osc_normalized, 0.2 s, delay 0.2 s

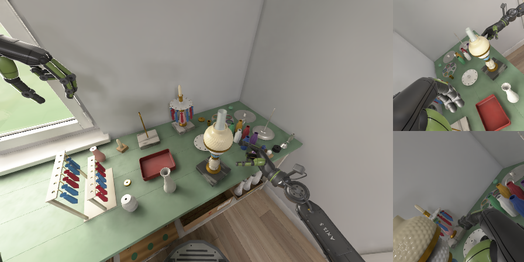R 453 -182 216, 33 94 -7, 94 -33 0, 96, tips 15 -12 123, 23 106 124, 6 106 125, -10 40 66, -21 39 60. L 400 360 509, 0 -1 -100, -50 87 0, 43, tips 15 -18 124, 24 -76 125, 6 -76 125, -10 -40 66, -21 -39 60. Base. Head 1 43. Camera 104 2 667, 73 1 -68, 1 -100 0

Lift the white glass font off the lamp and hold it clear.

[0.058, 0.130, -0.005, 0.000, 0.000, 0.000, -1.00, 0.000, 0.000, 0.000, 0.000, 0.000, 0.000, 0.000, 0.000, 0.000, 0.000, 0.000, 0.000, 0.000, 0.000, 0.000, 0.003, 0.001, -0.001, 0.000, 0.000, 0.000, 0.09, 0.000, 0.000, 0.000, 0.000, 0.000, 0.000, 0.000, 0.000, 0.000, 0.000, 0.000, 0.000, 0.000, 0.000, 0.000, 0.000, 0.000, 0.000, 0.000, 0.000]
